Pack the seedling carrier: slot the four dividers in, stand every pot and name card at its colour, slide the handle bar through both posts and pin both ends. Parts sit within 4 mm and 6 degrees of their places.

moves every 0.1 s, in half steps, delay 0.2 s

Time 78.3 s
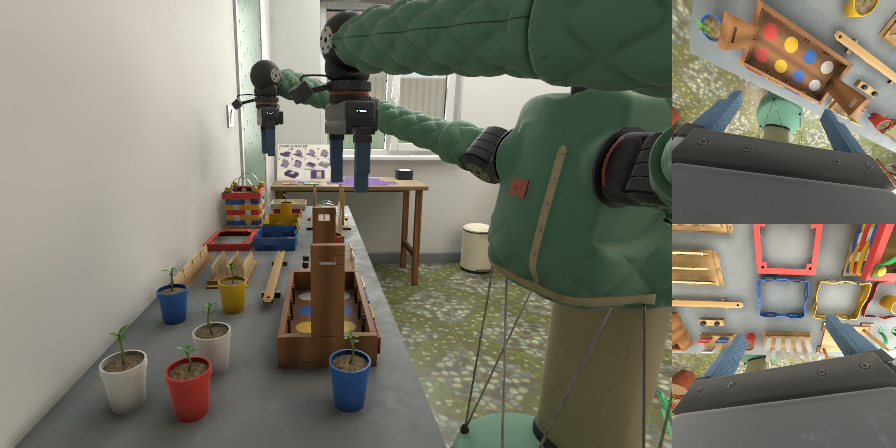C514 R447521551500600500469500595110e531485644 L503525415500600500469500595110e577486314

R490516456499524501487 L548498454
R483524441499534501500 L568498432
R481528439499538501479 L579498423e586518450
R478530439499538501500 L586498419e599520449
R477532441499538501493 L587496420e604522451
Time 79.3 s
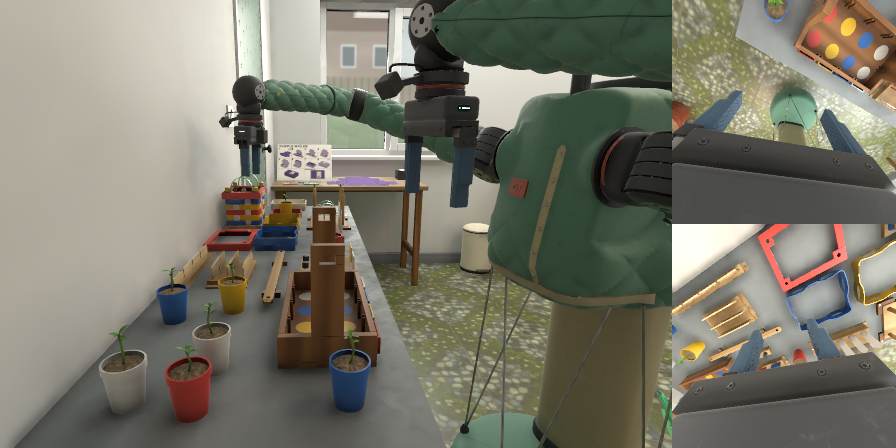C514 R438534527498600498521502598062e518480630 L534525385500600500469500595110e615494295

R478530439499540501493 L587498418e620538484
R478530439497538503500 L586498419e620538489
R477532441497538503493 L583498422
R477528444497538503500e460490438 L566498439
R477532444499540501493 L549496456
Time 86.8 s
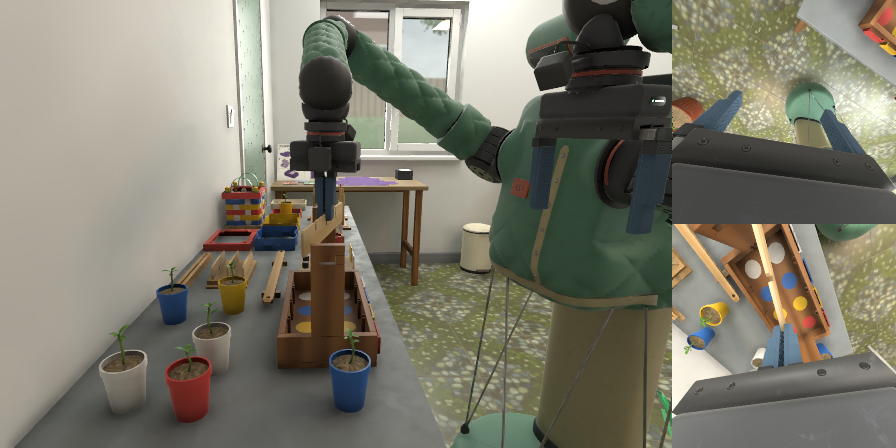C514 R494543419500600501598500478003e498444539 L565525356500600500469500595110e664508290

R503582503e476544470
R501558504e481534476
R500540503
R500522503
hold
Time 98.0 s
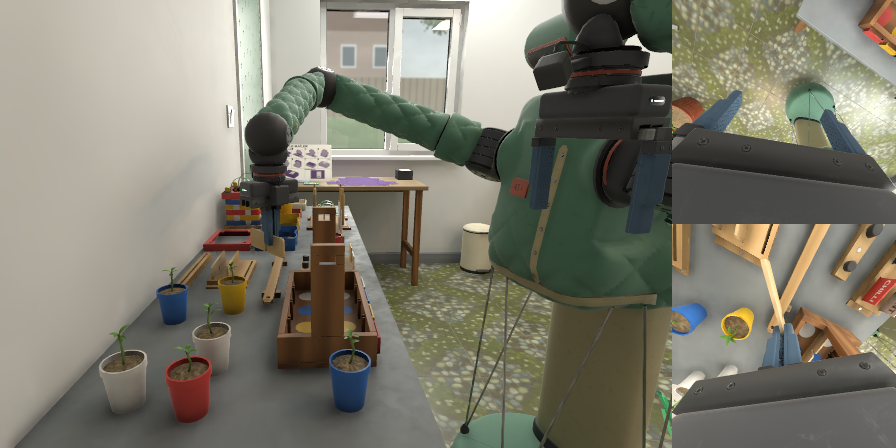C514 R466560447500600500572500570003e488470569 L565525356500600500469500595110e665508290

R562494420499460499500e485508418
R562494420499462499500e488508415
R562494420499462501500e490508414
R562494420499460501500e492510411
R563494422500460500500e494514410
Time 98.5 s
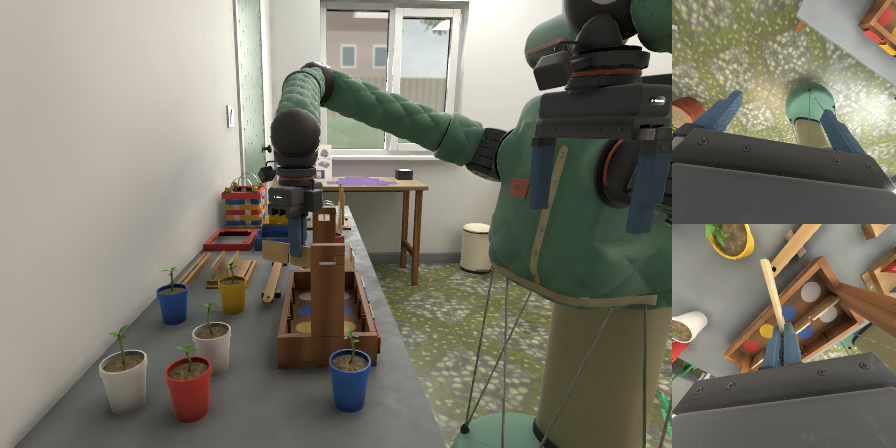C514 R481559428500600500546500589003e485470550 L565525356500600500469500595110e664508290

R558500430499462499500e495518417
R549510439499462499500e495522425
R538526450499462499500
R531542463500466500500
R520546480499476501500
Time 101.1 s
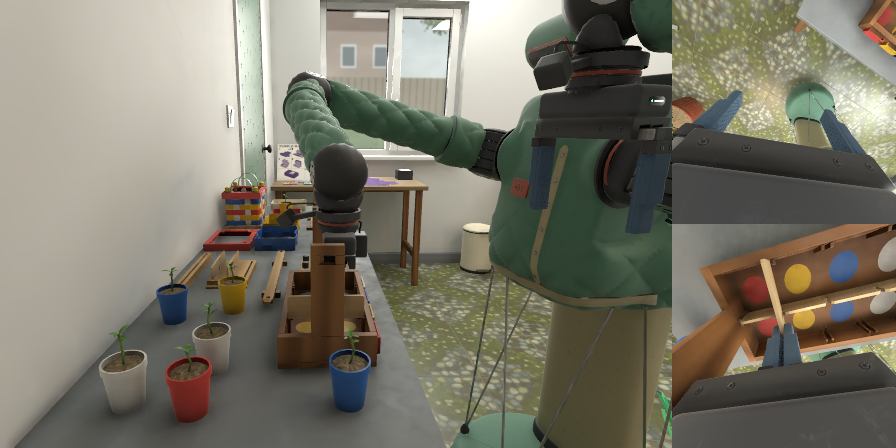C514 R499573403500600500495500600003e482480522 L565525356500600500469500595110e664508290

R500508503
R501520501
R501528501e497520483
R501526501e497518483
R500522503e497518486
R501518504
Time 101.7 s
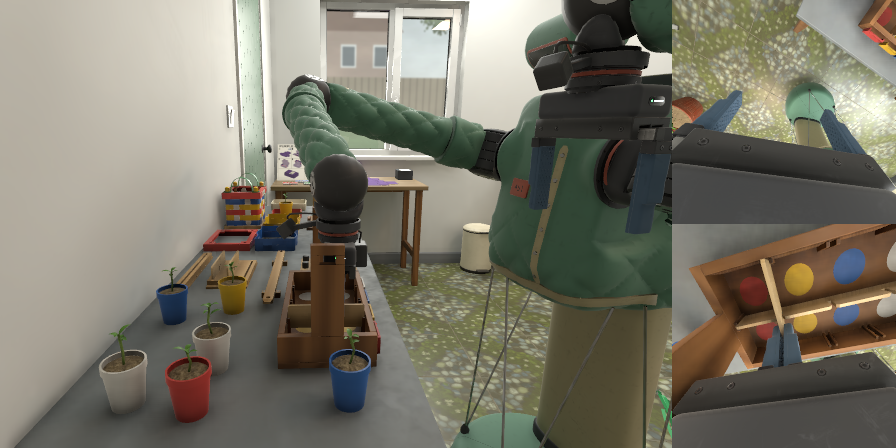C514 R499577402500600500495500600003e482482522 L565525356500600500469500595110e664508290

R501510504
R501502501500500500512
hold
R501498501
hold
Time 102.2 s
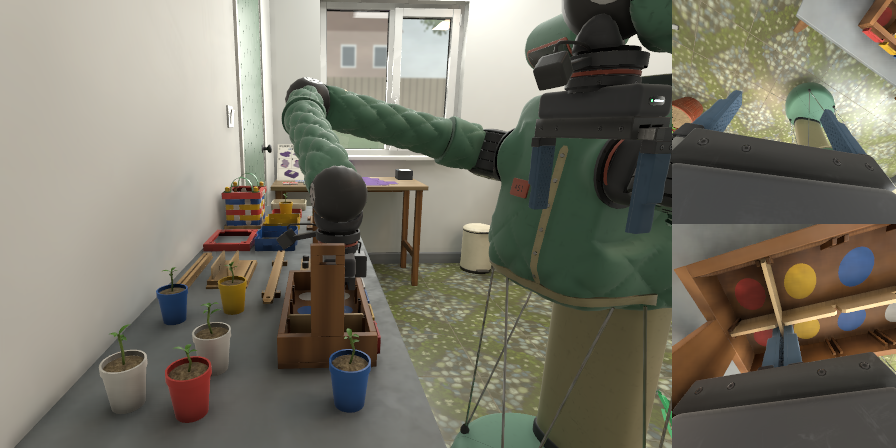C514 R499581403500600500495500600003e481484521 L565525356500600500469500595110e664508290

hold
hold
hold
hold
hold
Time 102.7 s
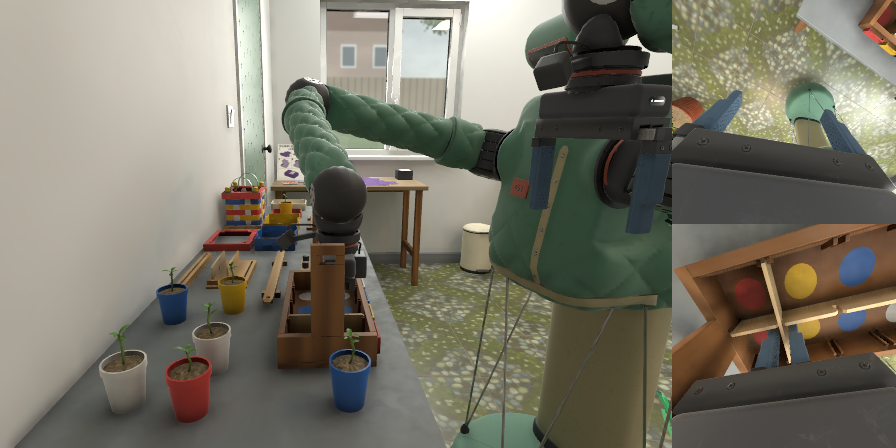C514 R499581402500600500495500600015e481484521 L565525356500600500469500595110e664508290

hold
R501474501
R499450504
R483436523500510500500
R469438543500522500500
R461454551500530500500e502480547
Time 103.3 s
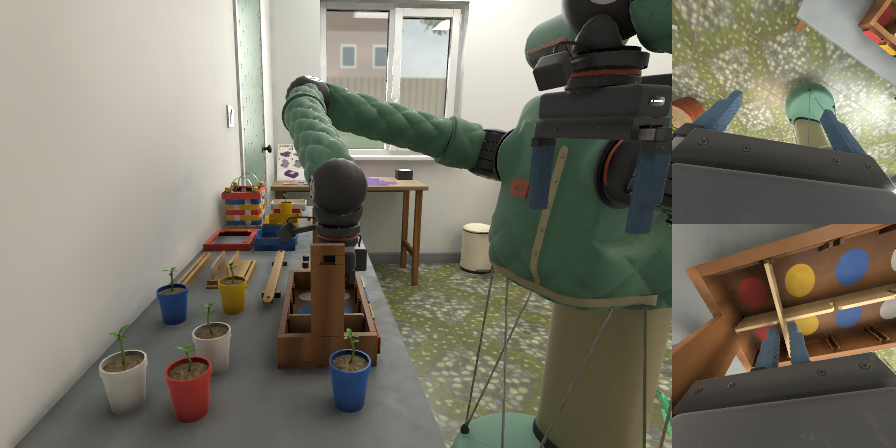C514 R499578402500600500495500600015e482482522 L565525356500600500469500595110e664508290

R461470548500532500500e502484541
R461484545500534500500e500492537
R459488550500536500500e500496540
R456490555500538500500
R452488560500540500500
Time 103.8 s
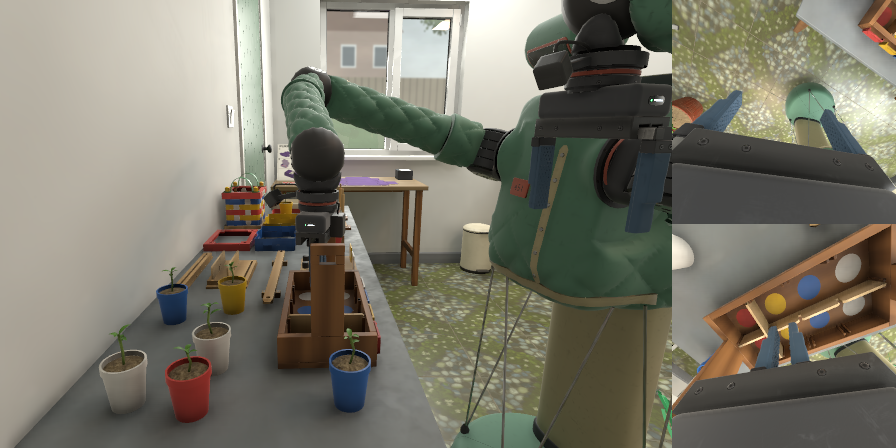C514 R490567413500600500519500598015e482475535 L565525356500600500469500595110e664508290

R447490565500540500500
R441492571500538500500e503500554
R440494572500538500500
R438494574499540501500
R437496575501540501500
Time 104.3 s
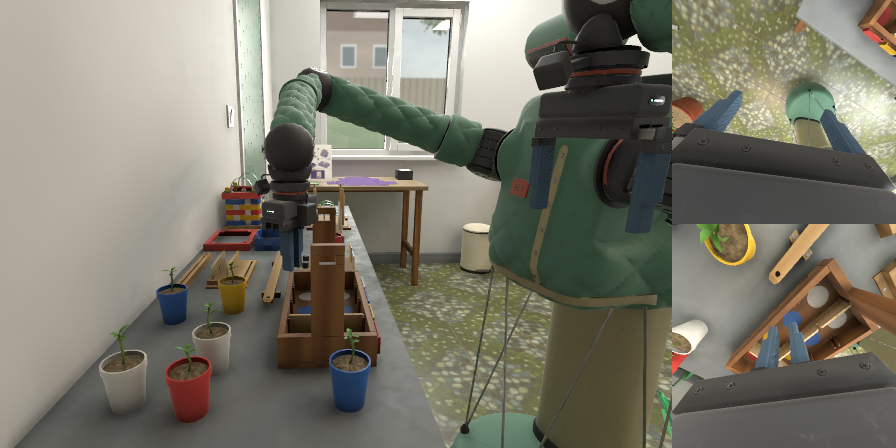C514 R477565429500600500552500586015e483474550 L565525356500600500469500595110e664508290

R437494575500538500500e507504549
R438494574500538500500
R441496574500538500500
R444496571501538501500
R448498564501538501500
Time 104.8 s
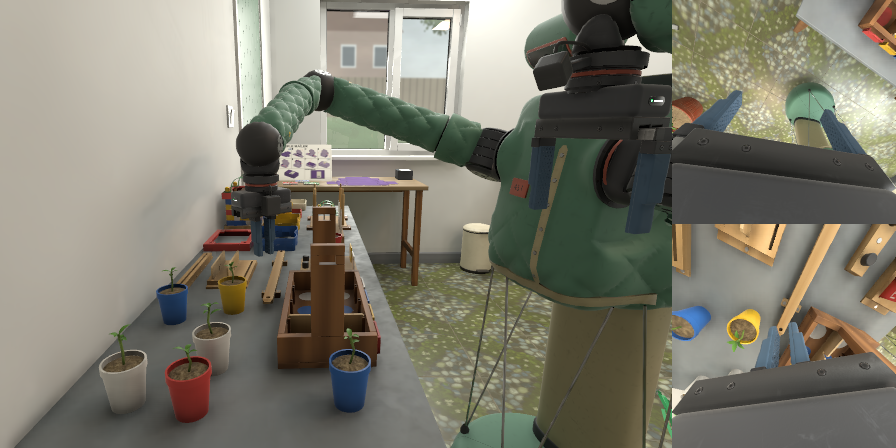C514 R461564446500600500576500565015e486473567 L565525356500600500469500595110e665508290

R451500558500540500500e506504525
R455502554500538500500
R461504548500536500500
R463508545500534500500
R461522551499532501500
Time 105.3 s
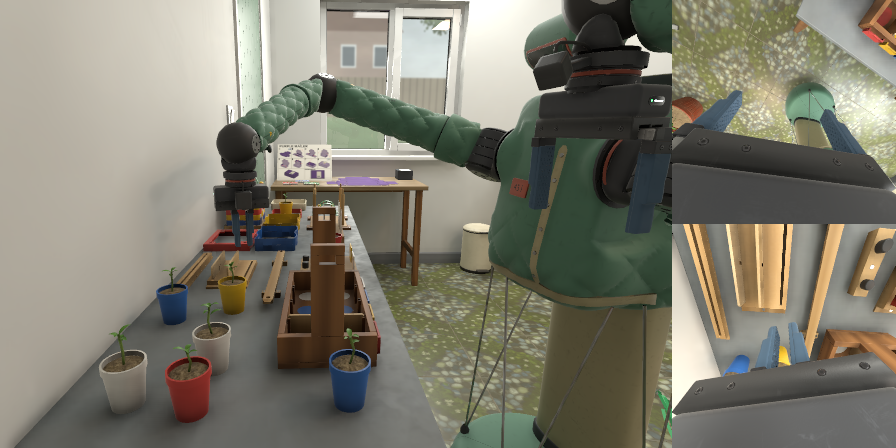C514 R447565462500600500594500535015e489474578 L565525356500600500469500595110e665508290

R456536553500526503500
R469542540500518500500e493524501
R489536517500510500500
R500520503
hold
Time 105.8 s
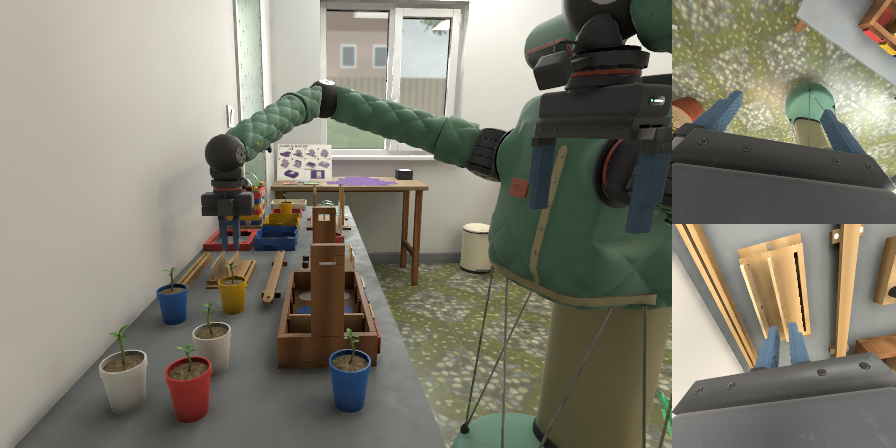C514 R436572475500600500600500507015e489478584 L565525356500600500469500595110e665508290

hold
hold
hold
hold
R501498501
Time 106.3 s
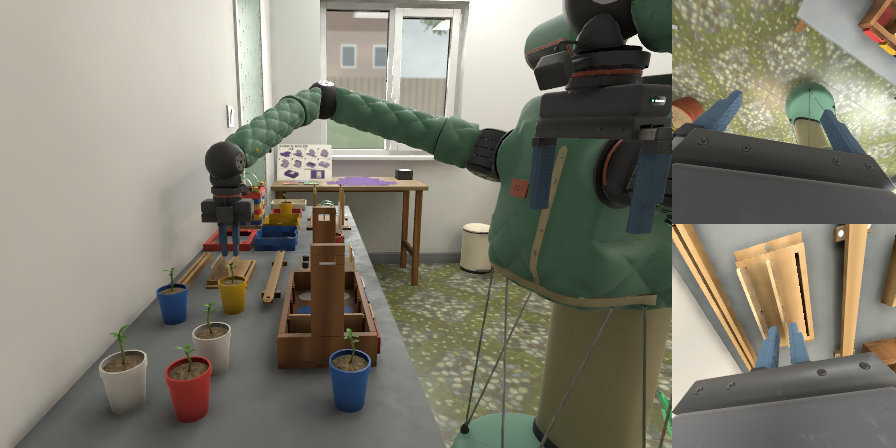C514 R436575475500600500600500506015e489479584 L565525356500600500469500595110e665508290

hold
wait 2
R503508503
R503520503
R503528503
R500526503
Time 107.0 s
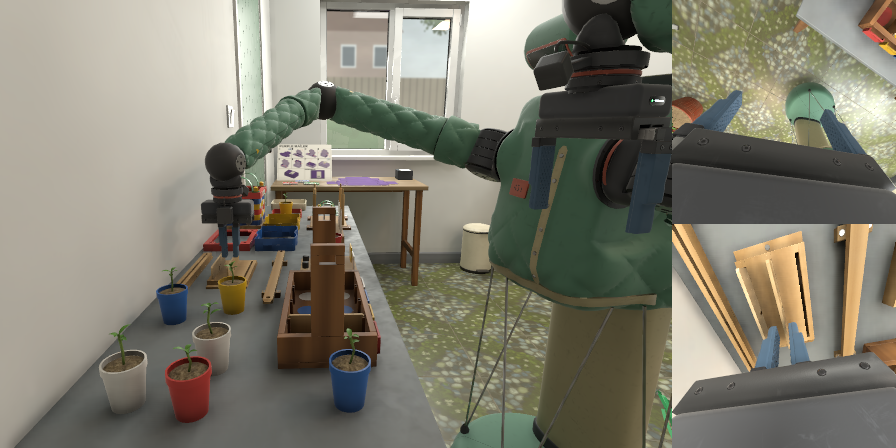C514 R436576475500600500600500506015e489479583 L565525356500600500469500595110e665508290

R500524503
R501518501
R503512503
hold
hold
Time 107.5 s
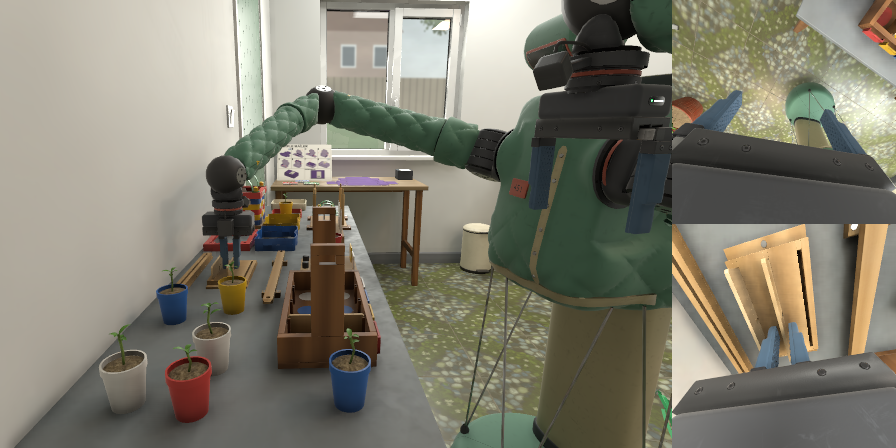C514 R436583475500600500600500506015e488483583 L565525356500600500469500595110e665508290

R501496501500500500485
hold
hold
hold
hold
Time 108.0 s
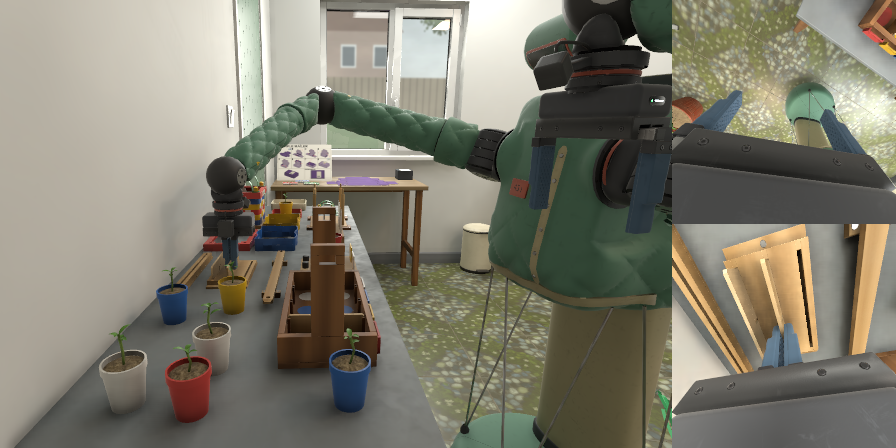C514 R436583475500600500600500506003e487483583 L565525356500600500469500595110e665508290

hold
R500476503500498500500
R501454501500494500500e501484493
R504432499500482500500e506474494
R510422496500470500500
R518424487500464500500
R528436477500460500500
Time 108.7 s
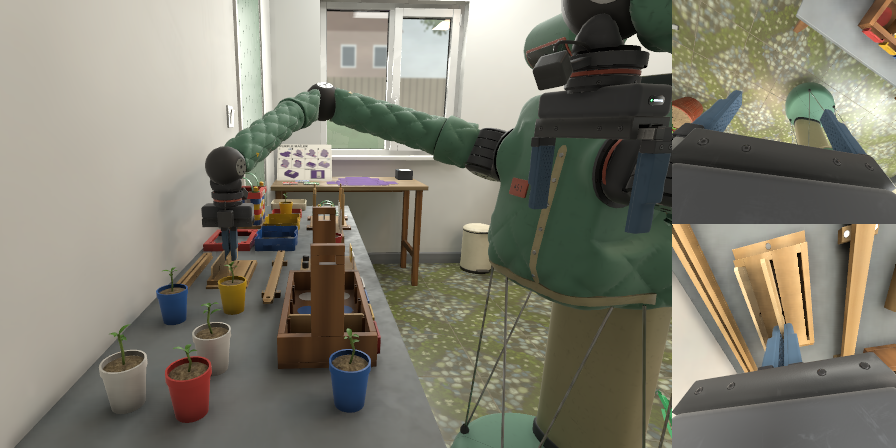C514 R436575475500600500599500511003e489479583 L565524356500600500469500595110e665508290

R542454466500460500500
R552468456500460500500
R561480447500462500500e490492462
R568490443500462500500e488492455
R572492439500460500500e487494451
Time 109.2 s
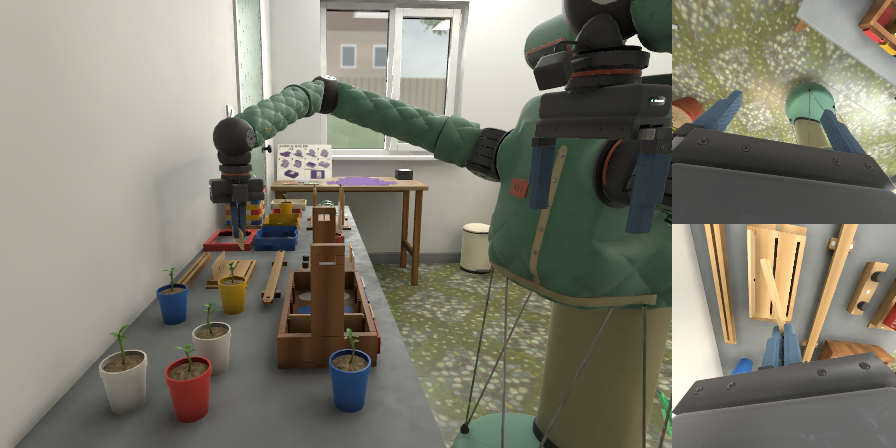C514 R445561467500600500590500544003e490474582 L565525356500600500469500595110e665508290

R575494439499460499500e484500448
R572494439499462499500e484500448
R572494439499462499500e484502442
R572494439500462500500e486502441
R572494442500462500500e487502439
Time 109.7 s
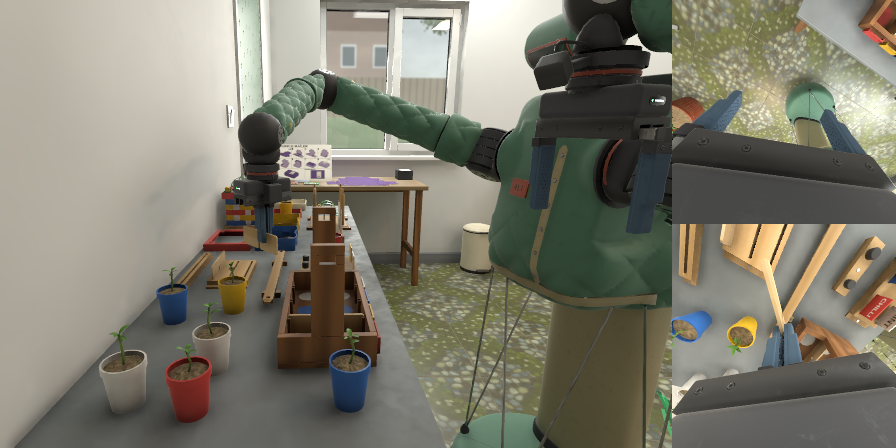C514 R461560453500600500571500570003e488471572 L565525356500600500469500595110e665508290

R573494440500460500500e487502436
R572494439500460500500e488502432
R572496439499460499500e488506429
R570496440499462499500
R565500446500462500500
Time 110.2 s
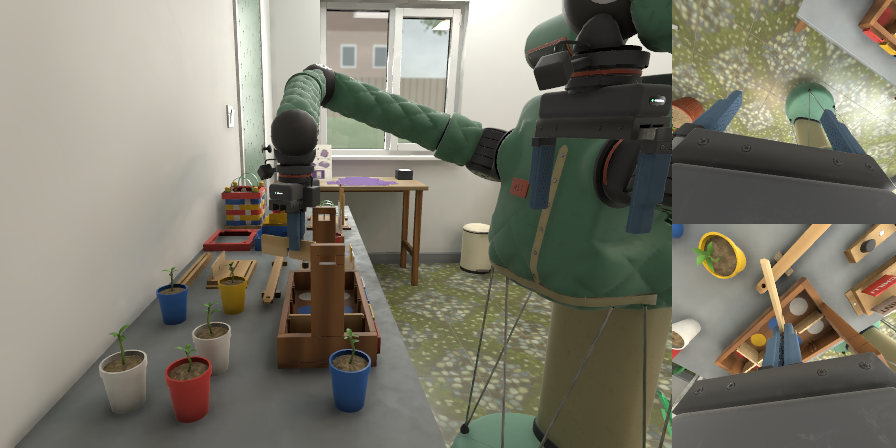C514 R481559435500600500539500592003e486470557 L565525356500600500469500595110e665508290

R558508453500462500500
R546526462500462500500
R535542473499466499500e487534451
R520546486499476499500e489532466
R510540496500486500500
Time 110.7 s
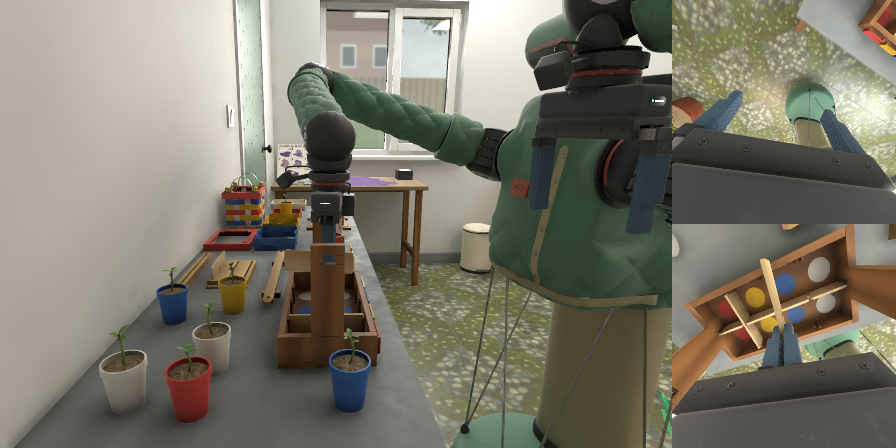C514 R496561421500600501506499600003e484472543 L565525356500600500469500595110e664508290

R501522501
R500506503499500501500
hold
hold
hold
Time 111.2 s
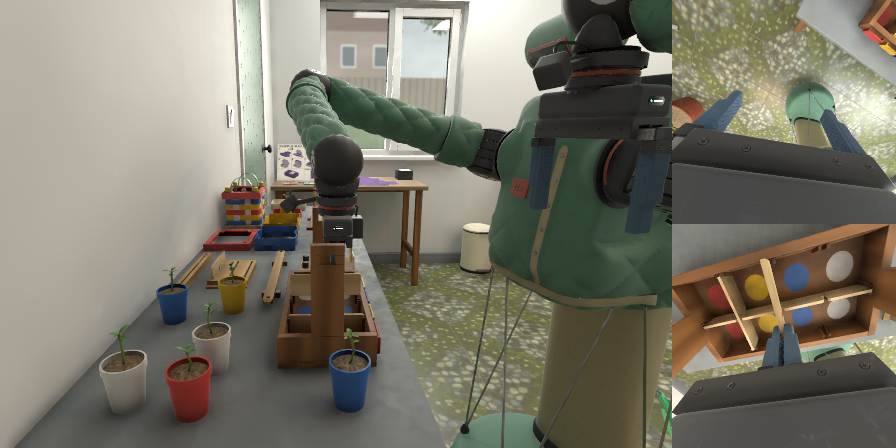C514 R499570419500600500494500600003e482476539 L565525356500600500469500595110e664508290

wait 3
R501498501
R501504501
R501510501
R500510503
R500504503
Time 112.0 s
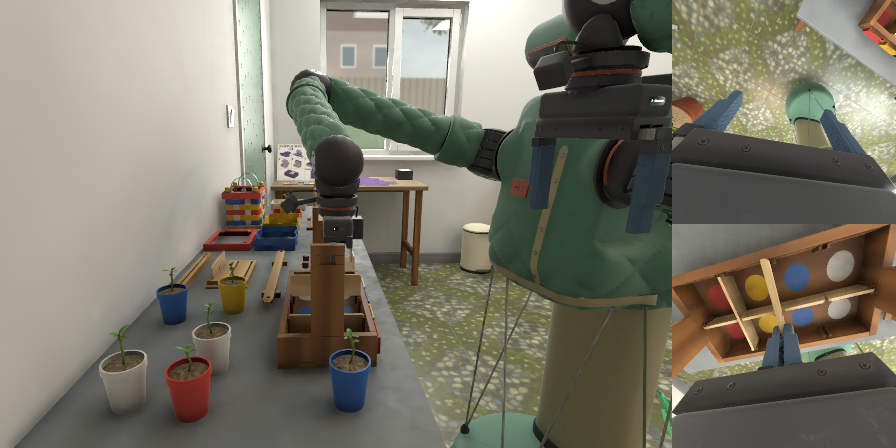C514 R499570419500600500494500600003e482477539 L565525356500600500469500595110e664508290

R501502501
R503502503
hold
hold
R501496501
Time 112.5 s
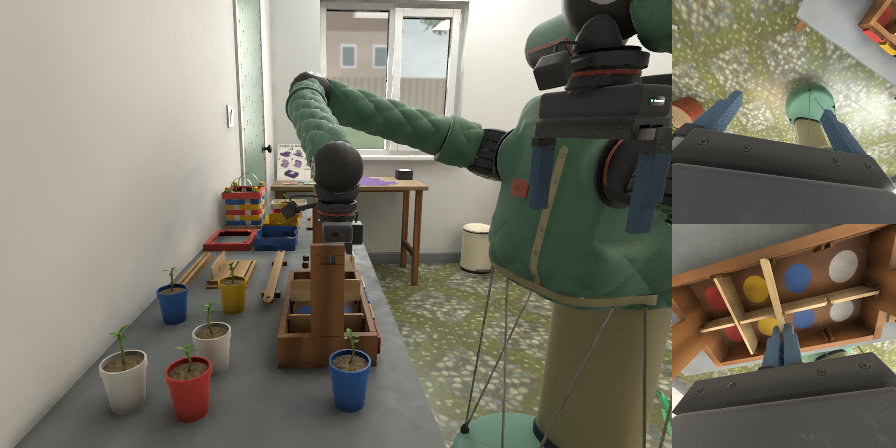C514 R499572419500600500494500600003e482478538 L565525356500600500469500595110e664508290

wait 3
R501510501
R501522501
R500528503
R500526503
R501524504
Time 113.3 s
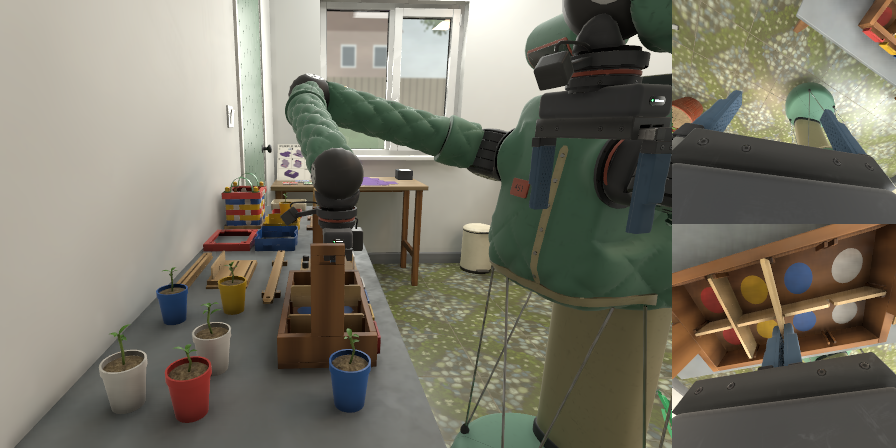C514 R499576419500600500494500600003e481479538 L565525356500600500469500595110e664508290

R503518503
R501510501
R501504501500500500512
hold
hold
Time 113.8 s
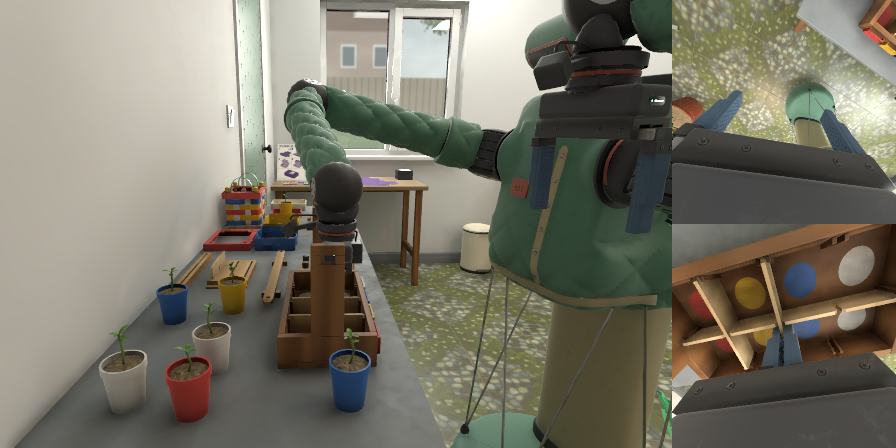C514 R499581419500600500494500600003e480483537 L565525356500600500469500595110e664508290

hold
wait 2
R501474501e503490494
R500450503500502500500e507476501
R494428509500514500500e509470511
R485422516500526500500e510468521
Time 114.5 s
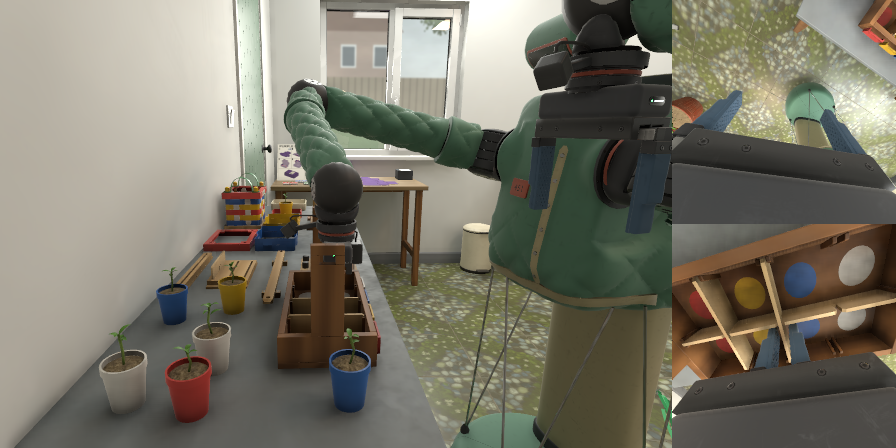C514 R499580419500600500494500600015e480482537 L565525356500600500469500595110e664508290

R468428527500532500500e510470532
R455446540500534500500e509478540
R451464541500536500500e506488540
R452476540500538500500e504494533
R452484540500538500500e503498531
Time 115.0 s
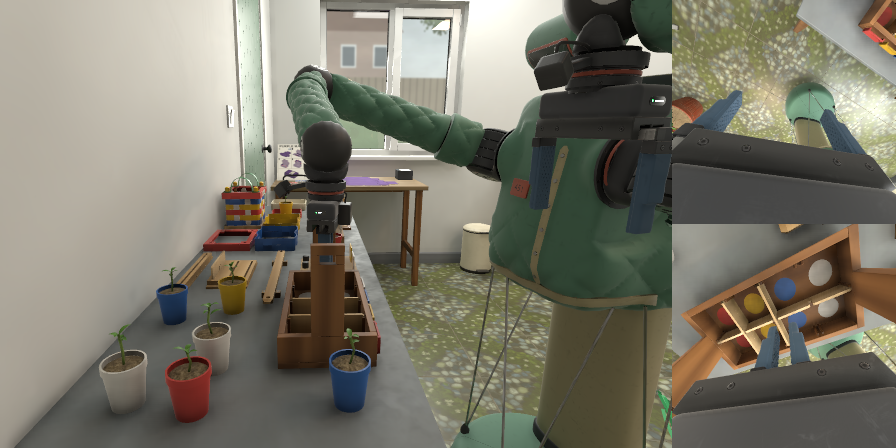C514 R493563424500600500516500599015e484472545 L565525356500600500469500595110e664508290

R448488544500538500500e503500534
R442492550500538500500
R435494554500538500500
R431498558500538500500
R428502561500538500500e503510537
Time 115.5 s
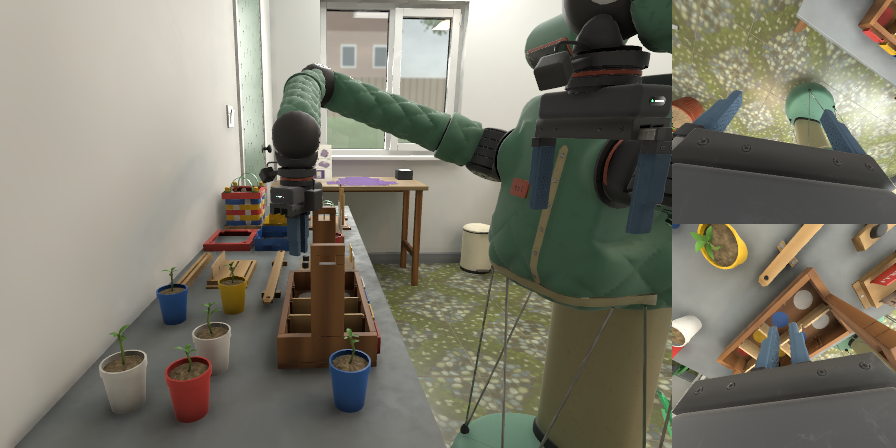C514 R479560434500600500548500588015e485470557 L565525356500600500469500595110e664508290

R424504563500538500500e503510534
R424502563501538501500e503510531
R425504561501540501500e502514530
R428504558499538501500e502514527
R432506557499538501500
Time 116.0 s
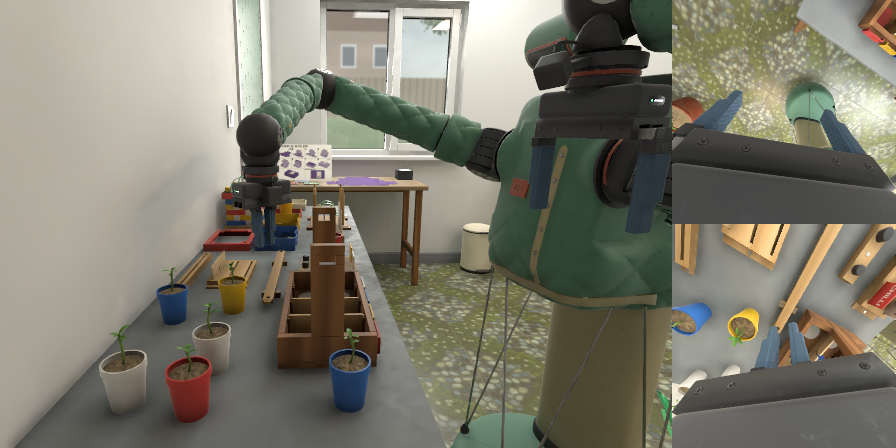C514 R460560449501600500575500567015e487472569 L565525356500600500469500595110e665508290

R437508553501538501500
R444508548501538501500
R448508544500536500500
R452510540500534500500
R454514538500534500500e496512499
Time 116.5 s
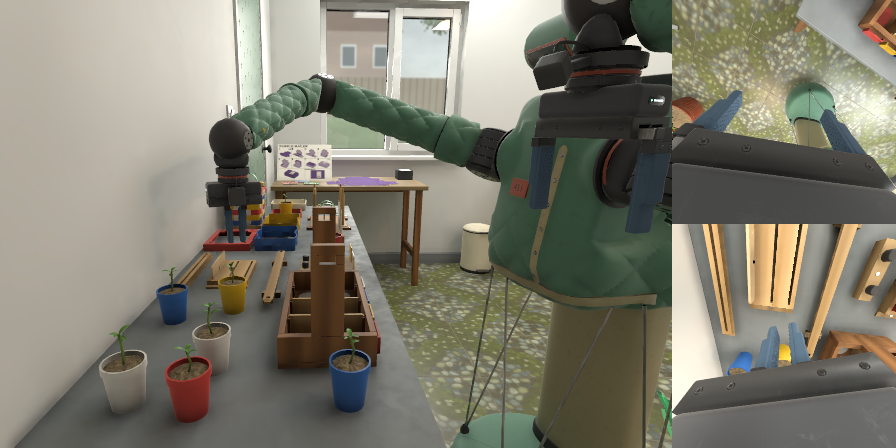C514 R442563463500600500593500537015e488474577 L565525356500600500469500595110e665508290

R451528541499530501500e493516496
R449540543499526501500e490528499
R468544530501518501500
R486538514
R500520503500502500500
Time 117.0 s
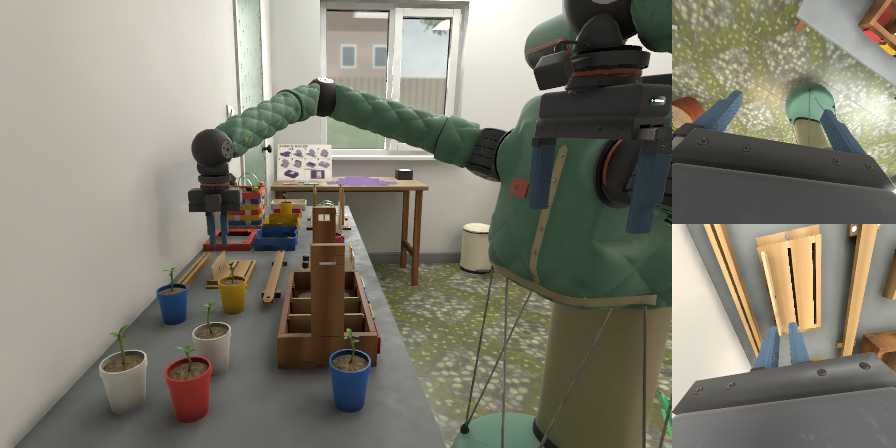C514 R429569473500600499600500510015e488478580 L565525356500600500469500595110e665508290

R503506500
hold
hold
hold
R500508503
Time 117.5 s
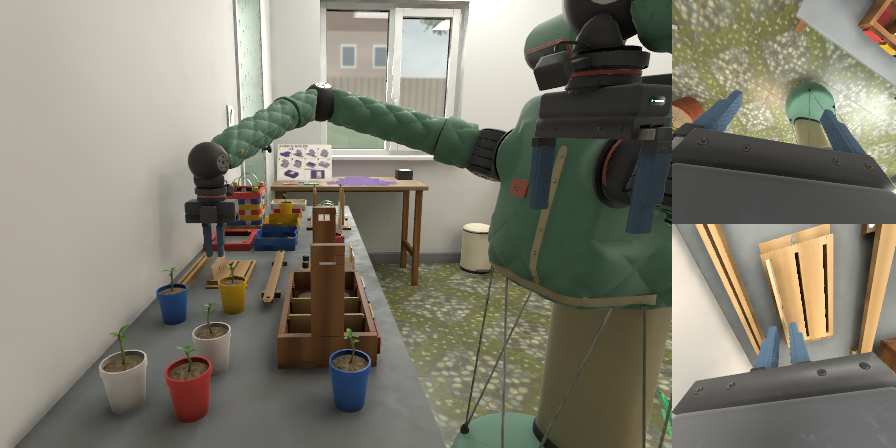C514 R427575474500600500600500506015e487480580 L565525356500600500469500595110e665508290

R501520504
R501526504
R503524503
R503524503
R501520501
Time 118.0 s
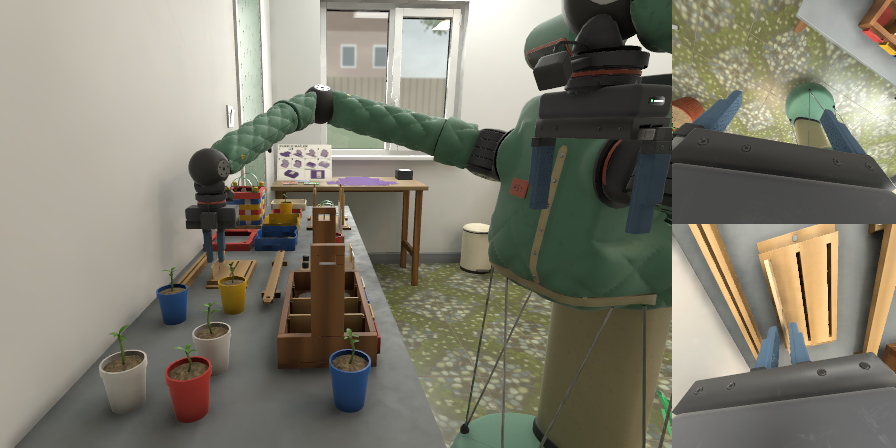C514 R427579475500600500600500506015e487482580 L565525356500600500469500595110e665508290

R501510501
hold
hold
R500496503499500501485
hold
R501498501500500500500
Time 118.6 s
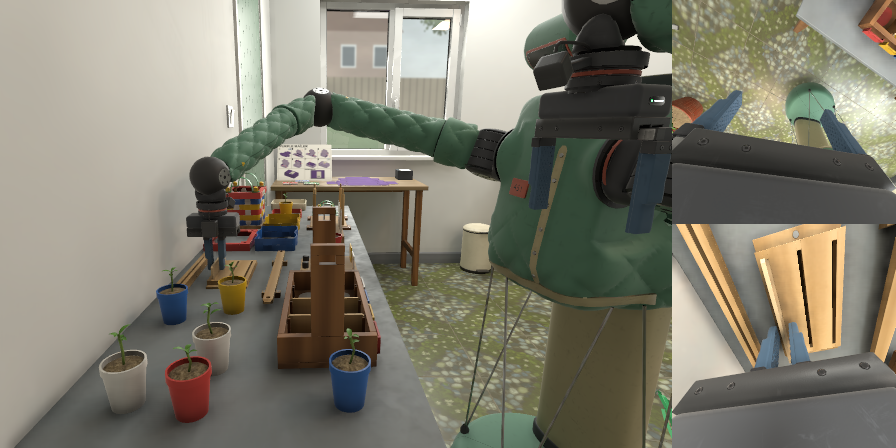C514 R427583475500600500600500506015e486484579 L565525356500600500469500595110e665508290

R501498501
hold
hold
R503476503
R503454503500496500500e503482491
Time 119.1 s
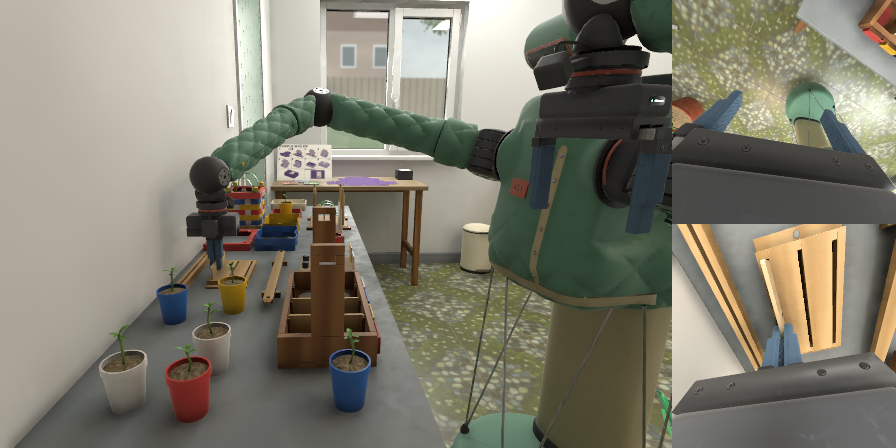C514 R427583474500600500600500506003e486484579 L565525356500600500469500595110e665508290

R506430500500482500500
R511418497500470500500
R523420489500462500500
R537432483500460500500
R554450474500462500500e501482487
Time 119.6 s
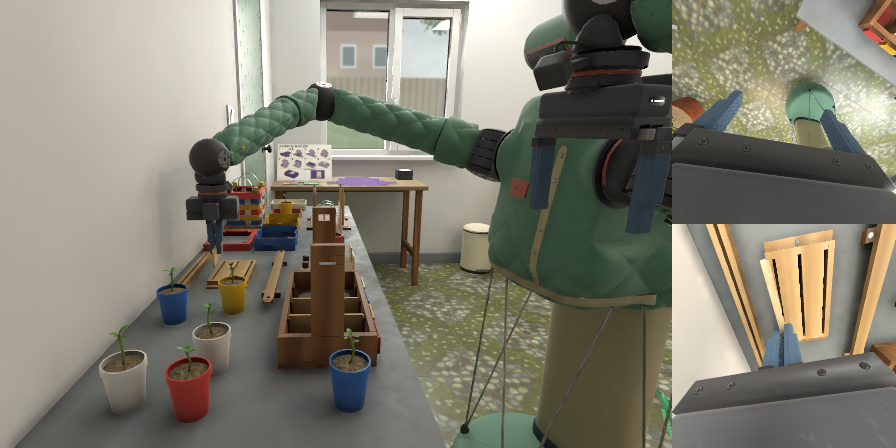C514 R428571474500600500599500517003e488479581 L565525356500600500469500595110e665508290

R565460469500462500500e501482484
R576472460500462500500e497488480
R586478456500460500500e496492476
R589482453500460500500e493492470
R589484453499460499500e493494468
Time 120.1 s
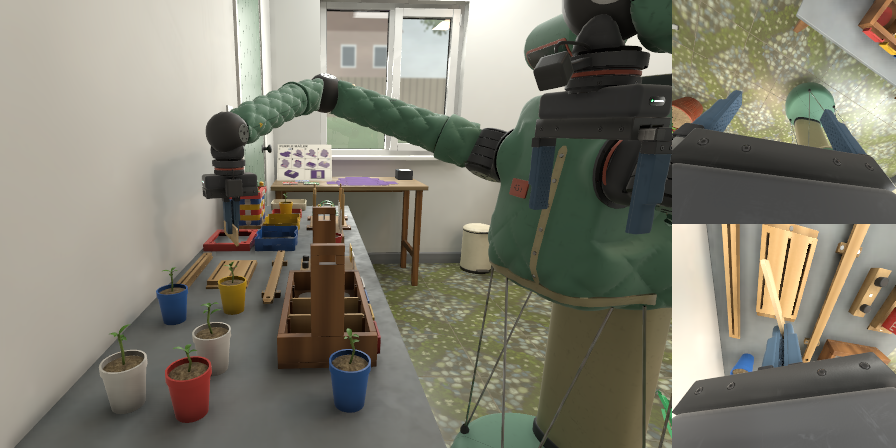C514 R442558466500600500587500550003e490473581 L565525356500600500469500595110e665508290

R589484453500460497500e491492466
R590484454500462497500e491494463
R590482454500462500500e491492460
R590484454500460500500e491494458
R587482454499460499500e491494455
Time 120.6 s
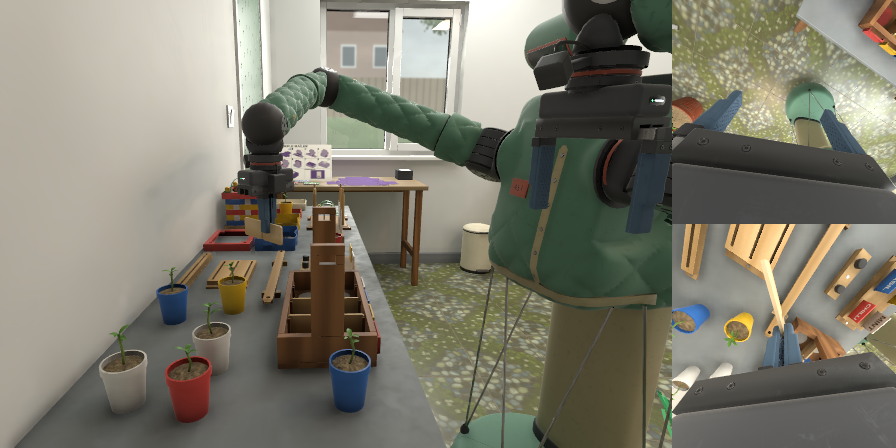C514 R465555454500600500564500577003e489469575 L565525356500600500469500595110e665508290

R587484454499462499500e490496451
R582492457500462500500e490496451
R575502461500460500500
R561520470499462499500
R548538477499460499500
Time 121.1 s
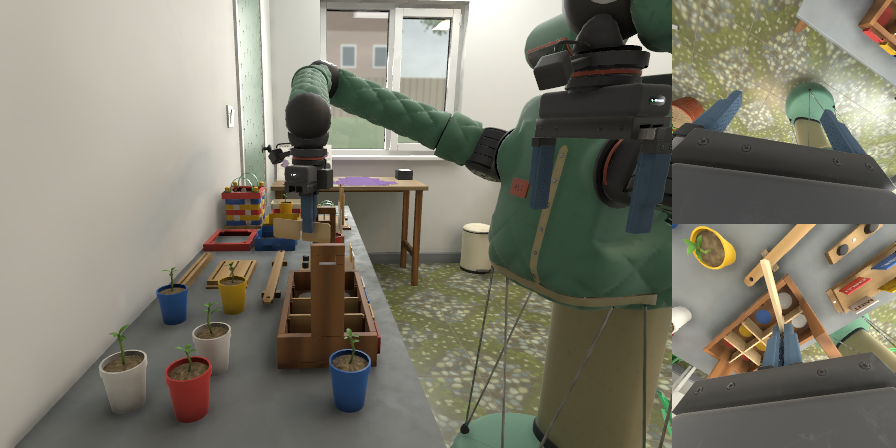C514 R487551442500600500533500594003e488466565 L565525356500600500469500595110e665508290

R530558487500462500500
R518570493500464500500e479544468
R508562497500476500500e481540476
R503544503500488500500e487530485
R503524503e491518489
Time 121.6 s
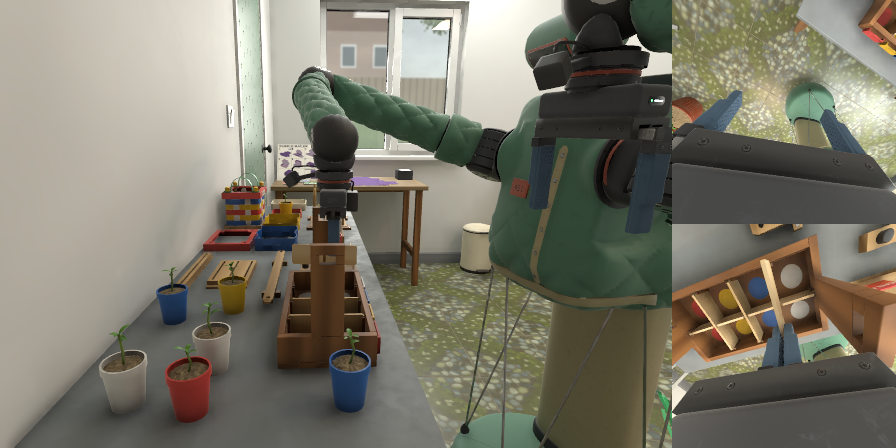C514 R498563436500600500500500600003e484473556 L565525356500600500469500595110e664508290

hold
hold
R500496503
hold
hold
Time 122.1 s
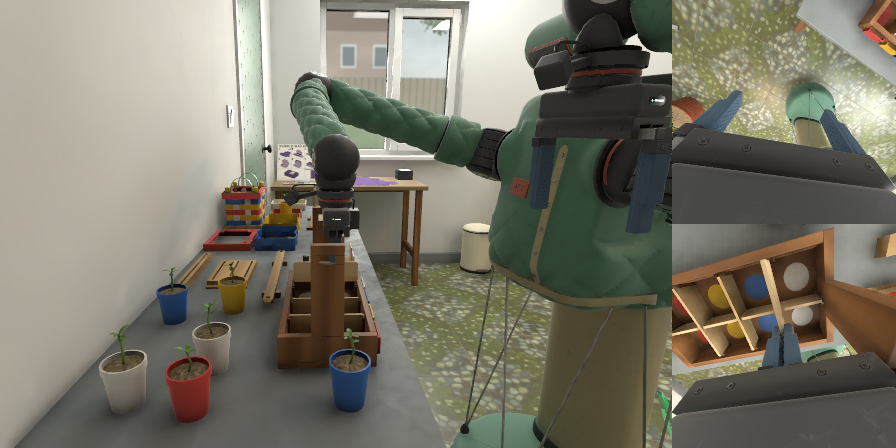C514 R498570436500600500494500600003e483476555 L565525356500600500469500595110e665508290

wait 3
R501498501
R499500501
R499506501
R501512501
R501510501
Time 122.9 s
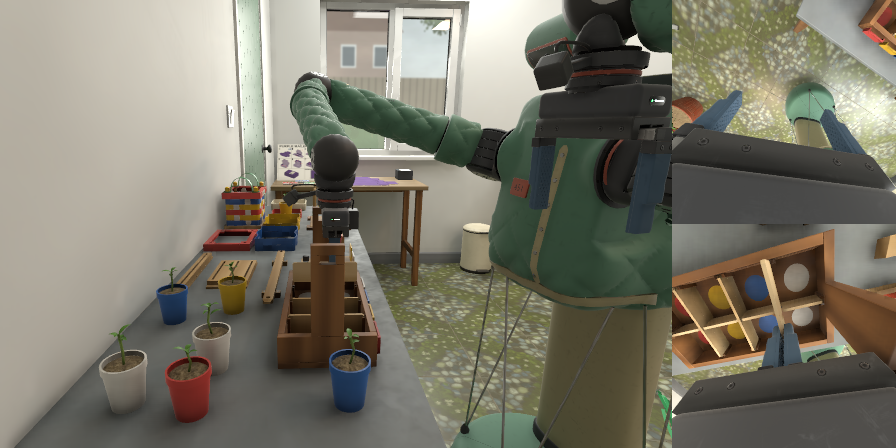C514 R498570436500600500494500600003e483476555 L565525356500600500469500595110e664508290

R501506501
R501502501
R501502501
hold
hold
